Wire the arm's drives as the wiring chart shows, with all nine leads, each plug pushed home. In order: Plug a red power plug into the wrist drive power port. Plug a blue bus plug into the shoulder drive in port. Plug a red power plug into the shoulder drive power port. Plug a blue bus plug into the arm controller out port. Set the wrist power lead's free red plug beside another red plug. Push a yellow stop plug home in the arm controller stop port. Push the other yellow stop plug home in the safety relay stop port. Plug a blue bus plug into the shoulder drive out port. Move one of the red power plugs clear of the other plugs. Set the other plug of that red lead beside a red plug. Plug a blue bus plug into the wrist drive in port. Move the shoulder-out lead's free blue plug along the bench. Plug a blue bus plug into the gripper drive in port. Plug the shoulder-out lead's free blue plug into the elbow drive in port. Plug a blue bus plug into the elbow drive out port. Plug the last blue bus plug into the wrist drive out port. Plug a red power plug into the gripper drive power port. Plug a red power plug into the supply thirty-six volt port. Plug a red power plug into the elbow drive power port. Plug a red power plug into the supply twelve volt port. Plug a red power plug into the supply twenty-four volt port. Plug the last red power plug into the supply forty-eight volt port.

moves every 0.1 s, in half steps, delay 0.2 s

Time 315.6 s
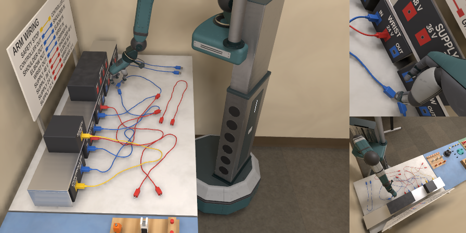C542 R431734579495599515405500468018t515524624i515569626m507544575e485596587

R500548502
R502540502
R500528502
R500514500
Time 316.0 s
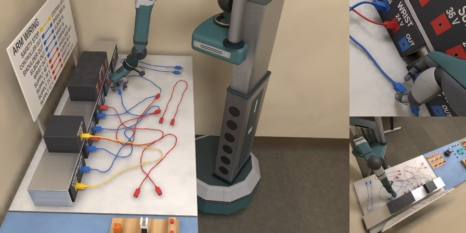C542 R431745580495599516405500468018t515524624i515569626m507544575e482606587

R500504500
hold
hold
Rt500505500i500494500
hold
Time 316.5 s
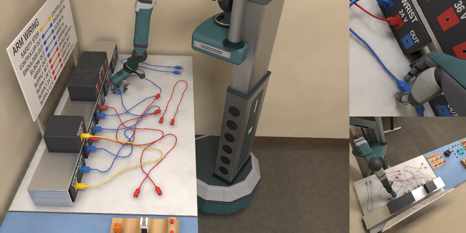C542 R431748580494599516405500468018t515524624i515570626m507544575e480610587

Rt500505500i500493499
Rt500504500i501493499
Rt500504500i501494500
Ri500496500
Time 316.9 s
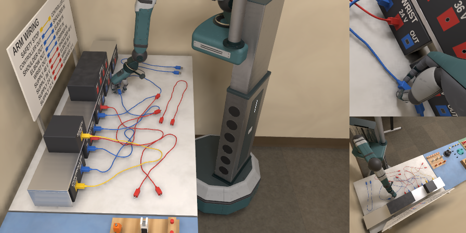C542 R431748580494599516405500468010t515529624i515564625m507544575e481610587

Rt500504500i500496500
Rt500502499i500497499m500500499
Rt500503499i500496499m500500497
Rt500505499i501495499
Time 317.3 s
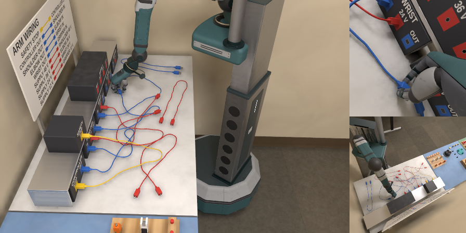C542 R431748580495599516405500468005t515531624i516559626m507544574e481610587

Rm500500497
Rm500500497
R508502501508490503500
R520506503520474507500
R528506504525466510500
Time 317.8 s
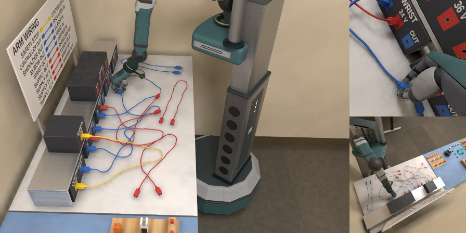C542 R431748580494599516406500467005t515532625i516559626m507544570e481610587

R530508502527464512500
R528508500529464516500
R526510500529464518500
R526510502529466520500
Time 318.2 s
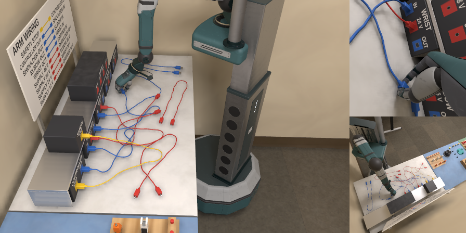C542 R435748581480593530416499446005t515532625i516559626m507544569e481610586

R526510502529468522500
R524512502528470526500
R522512503528472528500
R518510503522480524500
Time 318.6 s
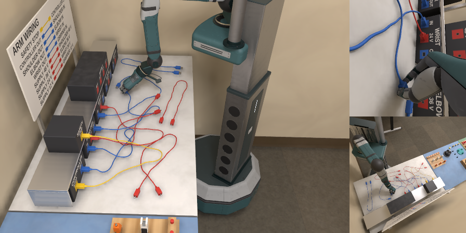C542 R439748581456580541432500427005t515532625i516560626m507544569e480614583

hold
R504506500
hold
hold
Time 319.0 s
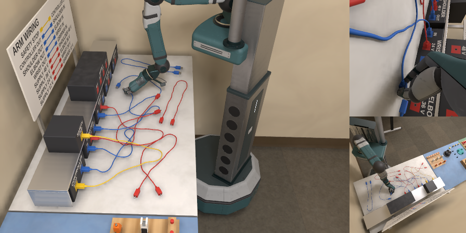C542 R441749582441568544440500420005t515532625i515560626m507544569e479622582

Rt501511497i502486495m500500499
R506502502t502522492i504476490m500500498
R519492515500502498500t504532485i507466482m500500497
R532480528500506500500m500500497
R536474534500506500500t505531486i503466482m500500497
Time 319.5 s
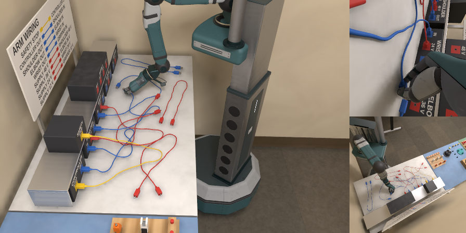C542 R442748582441568544440500420003t515534624i518559626m507544568e479622582

R532474532502506500500t507531486m500500497
R519484521t508531486i506467482
R507494509500502500500
Rm500501499
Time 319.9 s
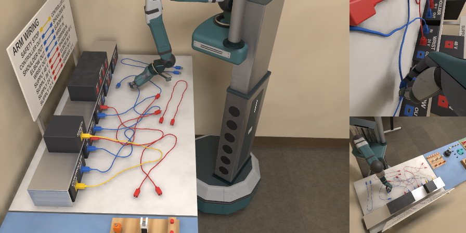C542 R449743588443568546437500422002t512534624i517558626m507544564e479618586

hold
hold
hold
Rt508532485
R500500502
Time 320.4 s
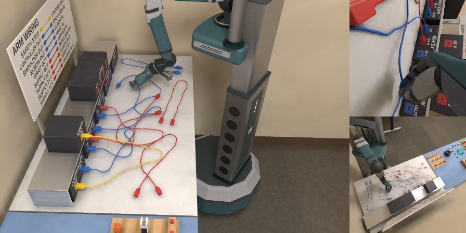C542 R449743589443568547437500423003t513534624i516558626m507545563e479617587

hold
hold
hold
R523500512508498499500t509532485
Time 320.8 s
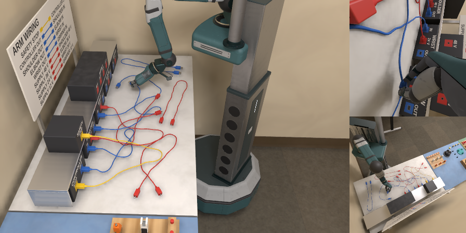C542 R449743589443568547436500423003t513534624i516558626m507545563e479617587

R546500525514496495500
R560502532518494495500
R562502532518494495500
R560502534518494493500
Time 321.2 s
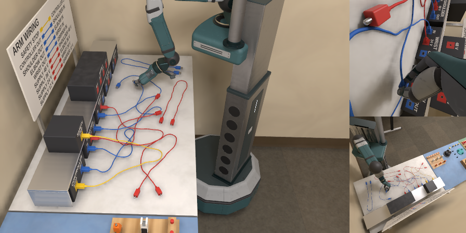C542 R455743593444566550438507422003t516533624i516558626m507545563e479617588

R554504532518494493500
R527508518516492495500t502532485i507468483
R492512503512490497500
R463512487508490497500
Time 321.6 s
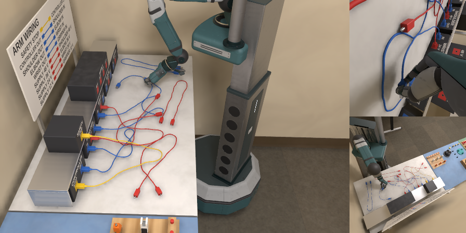C542 R467743599444561556443520420003t520534624i516557626m507545563e478620592

R445512478502492498500
R440510472500494500500t500532485
R442508470500494500500
R452506473500494500500
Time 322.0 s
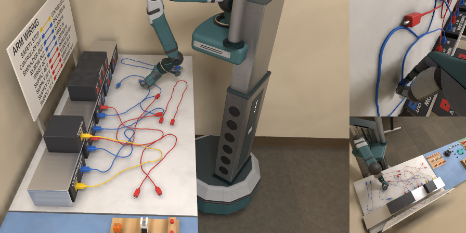C542 R458746596441559555448524418003t520534624i516557626m507545563e478620591

R463506479
R481504489
R494500494
R500500496500500500500
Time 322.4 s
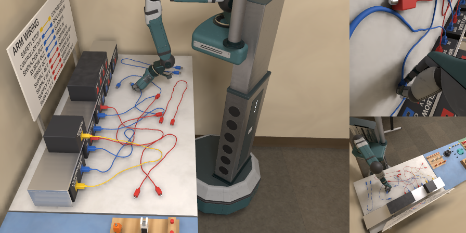C542 R449748591439559553451524416003t519534624i516558626m507545563e479619587

R500500498t500532485i507467482
R498500502
R491500507500502500500
R487502513500504500500
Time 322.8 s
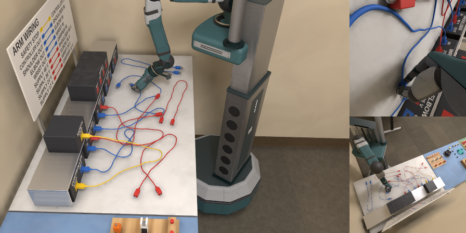C542 R449748591439559552451524416003t518534624i516558626m507545563e479619587

R485502515498504500500
R485500513500504500500
R491500507500502500500t500532486
R498500504
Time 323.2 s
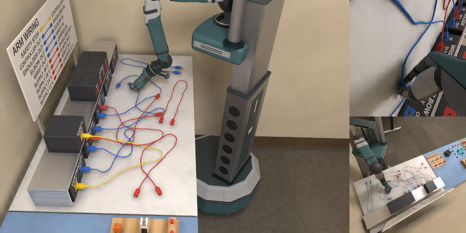C542 R446748593440559554449524417003t518534624i516558626m507545563e478619588

hold
hold
hold
hold
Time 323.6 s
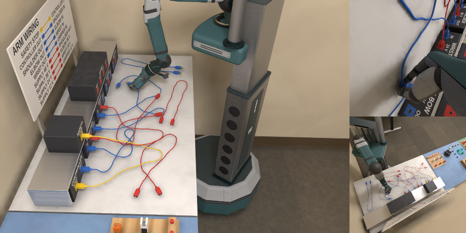C542 R445748594440559554449524418003t514533624i516557626m507545563e478619589

Rt504526490i505473487
Rt503510497i502489496
Rt501499500i499501500
Rt501497500i499503500
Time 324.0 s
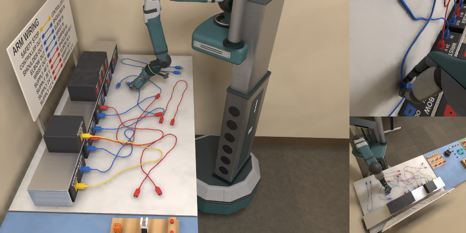C542 R445748594440559554449524418003t511533624i516557626m507545563e478619589

Rt501496500i499505500
Rt502490500i500512499m500500503
Rt503491500m500499507
Rt502496500m500499504
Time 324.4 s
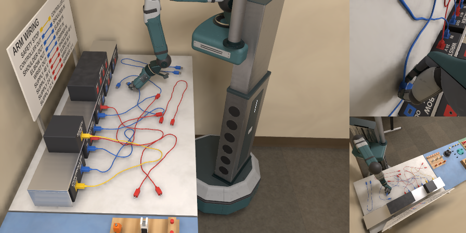C542 R445748594440559554449524418009t512529624i515561626m507545563e478619589

Ri499506500m500498505
Rm499500505
R500500500i500504501m499500505
R500484500m500500502
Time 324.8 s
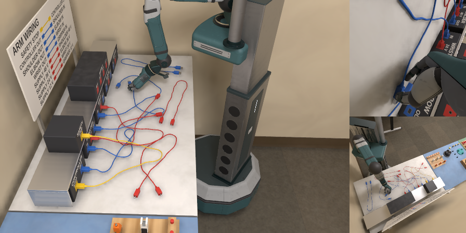C542 R445748594440559554449524418018t515523624i515570624m507543570e478619589

R500464500i500501501m500500502
R500450502i500498500
R500446502i500497500
R500450502i500497500
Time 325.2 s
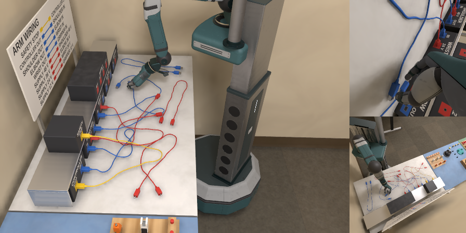C542 R445743594440559554449524418019t515524624i515573626m506543574e479615589

R500460502
R498476502
R500492502
hold
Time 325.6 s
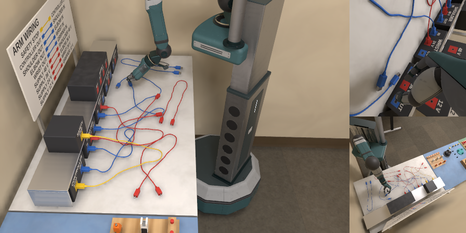C542 R445733594440559554449524418018t515524624i515570626m506543574e482605589

hold
R518496525494512500500t500495500i500505500
R539490553488522501500t500483500i500516500
R553488572484532501500t501482500i500517500
R559486582484536501500
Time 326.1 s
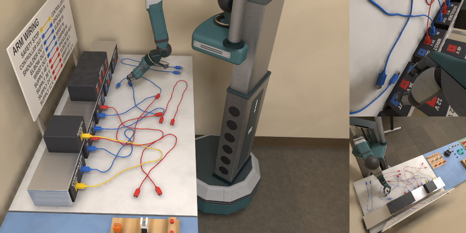C542 R447733596442560555446523419019t515523624i515571626m506543574e482603591

R562486586482540503500
R562486588482542503500t500498500
R562486590484544503500
R562486590484544505500
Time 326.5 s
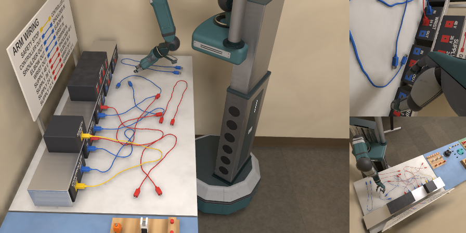C542 R459730612456567560427513433045t515506624i515587626m506543574e483602604

R564486591483546507500
R564486591483546507500
R560486586485546507500
R557486580487542507500
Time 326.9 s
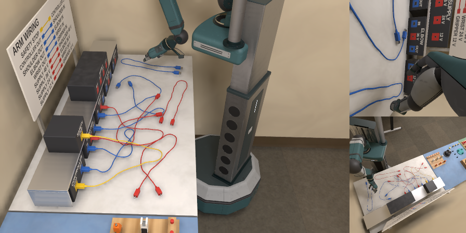C542 R472727631474574562409502459046t515505624i515588626m506543574e487600621

R549488569489536507500
R538492555492530505500
R522496532
R509498513500506500500
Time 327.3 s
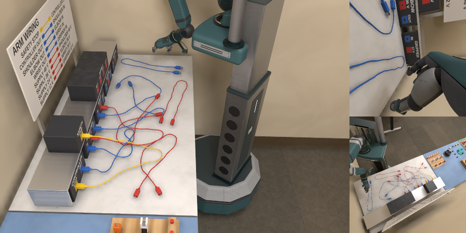C542 R484725647489580559401495489046t515505624i515588626m506543574e495598636

hold
hold
R500500502500500500500
R500500500 B495500507
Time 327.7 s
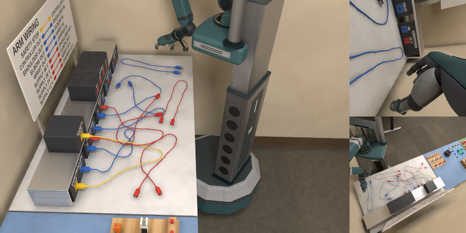C542 R487724651492581558400493496046t515505624i515588626m506543574e498597639

B486500521
B476499536
R502498496 B466499549
B459498558
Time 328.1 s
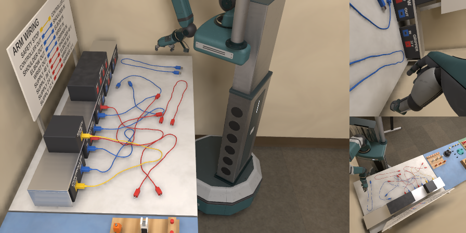C542 R488724645490581558401493492046t515505624i515588626m506543574e499597636

R500500498 B454497567
B451497572
B449497572
B450497572
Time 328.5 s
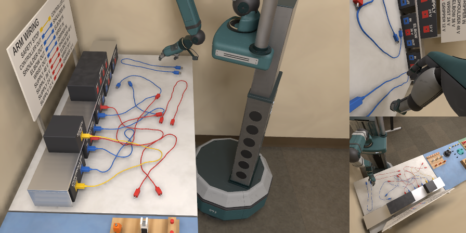C542 R494724619479581555404493474046t515505624i515588626m506543574e505597614

B454497567
B460498559
B467498548
R499500502 B476499535
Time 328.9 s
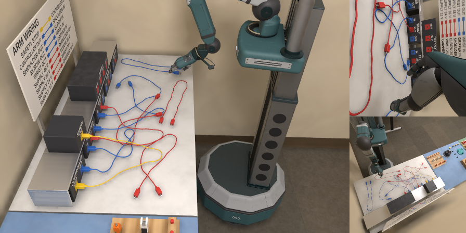C542 R507724591468581550411493455046t515505624i515588626m506543574e520597588

B486499520
B495499508
R496502502 B499499509
B499499518
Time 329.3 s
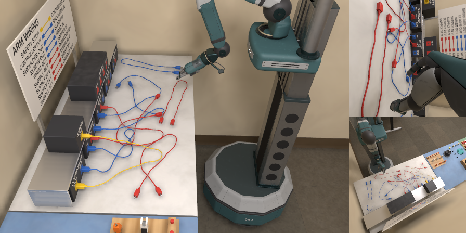C542 R515724581464581547415493447046t515505624i515588626m506543574e529597576

B498499531
B497499541
R501500498 B496499551
B495499559
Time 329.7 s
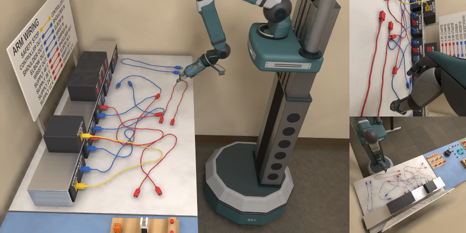C542 R515724574461581544419493442046t515505624i515588626m506543574e530597572

B495499566
B494499571
R499500499 B494499576
B494499579
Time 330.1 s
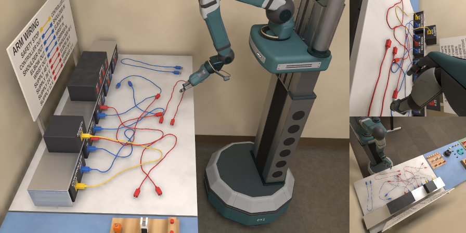C542 R518724554454581537431493428046t515505624i515588626m506543574e533597556

B494499580
B494499581
B494499579
B494499574
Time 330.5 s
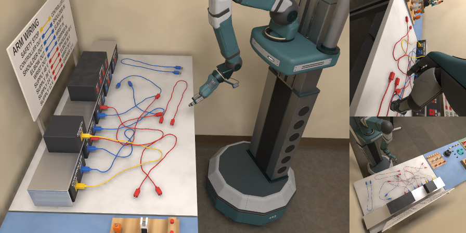C542 R527724530447581525450493414046t515505624i515588626m506543574e541597535

B495499569
B495499563
R500500500 B496499556
B497499547
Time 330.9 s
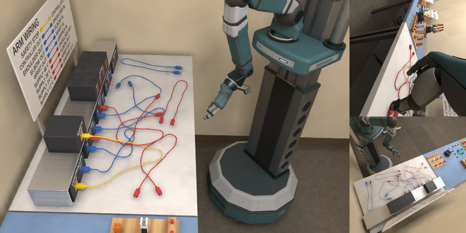C542 R540724511443581513469493405046t515505624i515588626m506543574e553597518

B498499537
R498500500 B498499527
B499499516
R498500502
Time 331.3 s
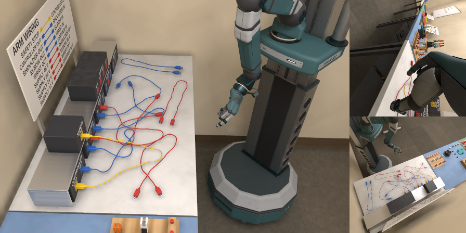C542 R550724500441581505482493402046t515505624i515588626m506543574e563597509

hold
hold
hold
B500500500
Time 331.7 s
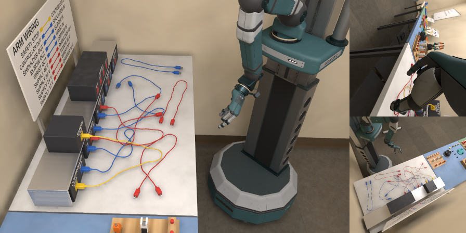C542 R551724499441581504483493402046t515505624i515588626m506543574e565597507

E488500
E465500
E432500
E400500
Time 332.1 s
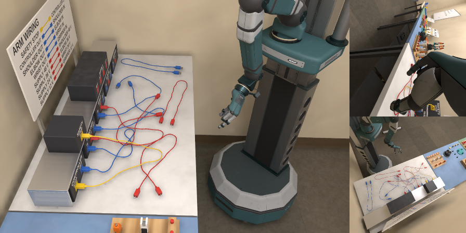C542 R551724499441581504484493402046t515505624i515588626m506543574e565597507

E373500
E356500
E349500
E354500
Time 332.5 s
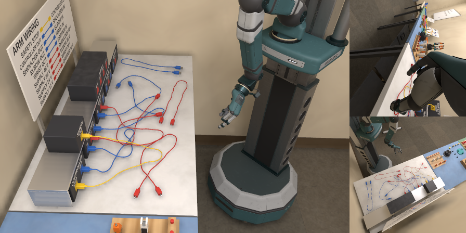C542 R551724499441581504484493402046t515505624i515588626m506543574e565597507

E371500
E398500
E433500
hold
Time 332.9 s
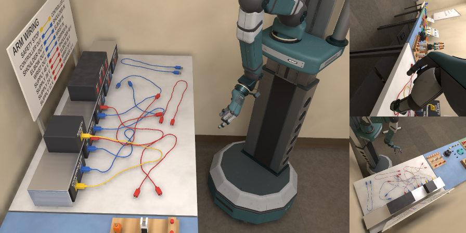C542 R551724499441581504484493402046t515505624i515588626m506543574e565597507

hold
hold
hold
hold
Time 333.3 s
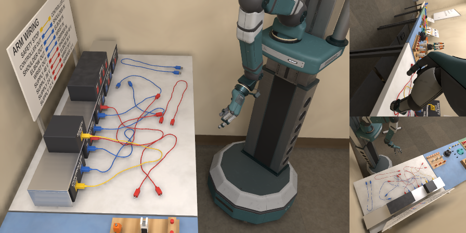C542 R551724499441581504484493402046t515505624i515588626m506543574e565597507

hold
R495500503500502500500
R473502519495516497500
R447504538490530492500
R427504556488540491500
R416504566484546490500
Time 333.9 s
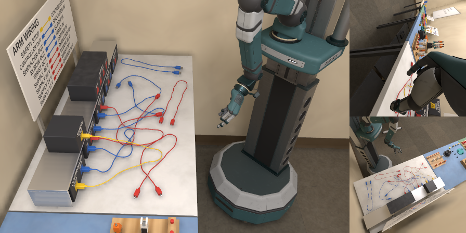C542 R549724501442581506479492403046t515505624i515588626m506543574e563597509

R414504576482548490500
R419504583484548490500
R428504589483548492500
R435504595483548494500
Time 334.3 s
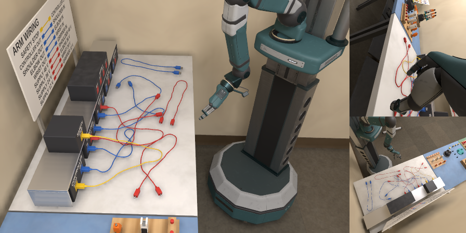C542 R533726514452587513449484416046t515505624i515588626m506543574e553597523

R438506599482546496500
R440506600482546496500
R442504600482544498500
R443504603482544498500
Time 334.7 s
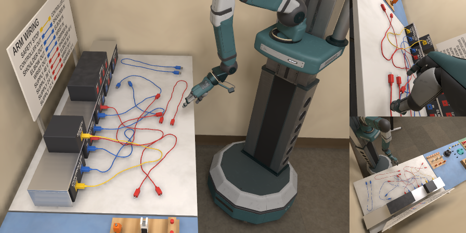C542 R519727532462591516422478441046t515505624i515588626m506543574e546597540

R455506607484542501500
R467506609484542501500
R476504613484542501500
R482504615483542503500
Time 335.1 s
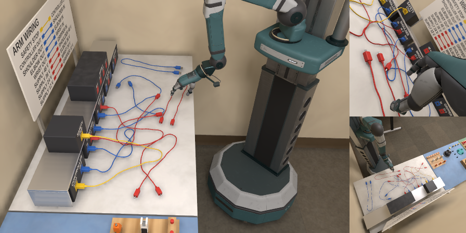C542 R507728553469594515408474471046t515505624i515588626m506543574e542598557

R486504616485540503500
R488506616485540503500
R490506616485540505500
R492506615484538507500
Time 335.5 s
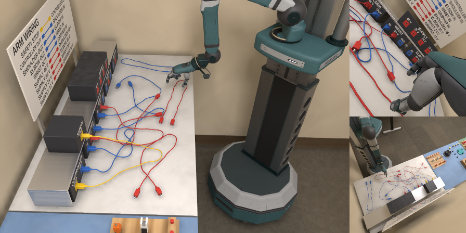C542 R503729576472595511404471504046t515505624i515588626m506543574e542599573

R498504614484538507500
R508504616487538505500
R517504614486536507500
R523506611488536508500
